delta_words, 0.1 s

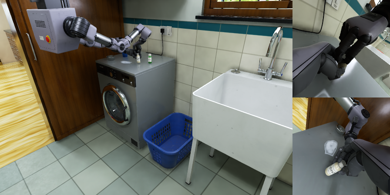R -99 451 1694, -1 100 0, -80 -1 60, 5, tips -5 37 119, 21 51 121, 5 64 126, -12 43 56, -28 40 51. L -98 482 1696, 42 45 -79, -88 1 -47, 21, tips 10 -33 122, 22 -69 125, 5 -69 126, -12 -43 56, -28 -40 51. Base. Camera 1384, -1 48 88, 100 3 0

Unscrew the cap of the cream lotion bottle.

R right 2 down 2 near 2 tipaway 0 close 5t520535485i499491497m500470484r500500500l500500500 L left 3 down 6 near 5 cw 1 close 15t511454470i497532487m500530484r500501500l500500500 B500500500
